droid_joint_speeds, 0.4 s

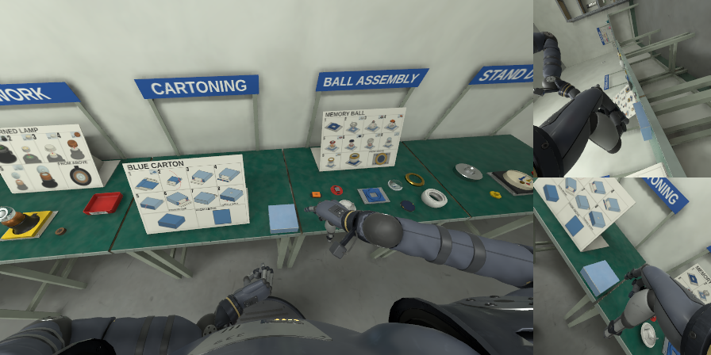R joints 11 73 -48 141 19 -50 51, 367 -202 166, 11 5 -99, 89 44 12, 72, tips 15 -12 123, 15 106 124, 6 43 74, -10 40 66, -21 39 60. L joints 16 40 -98 112 -83 -41 34, 283 -11 62, 91 -22 -35, 19 97 -13, 0, tips 21 -44 80, 18 -46 124, 6 -43 75, -10 -40 66, -22 -39 60. Torso joints 806. Base. Head -6 50. Camera 127 -8 713, 64 -7 -77, -10 -99 0

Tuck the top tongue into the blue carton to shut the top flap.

done
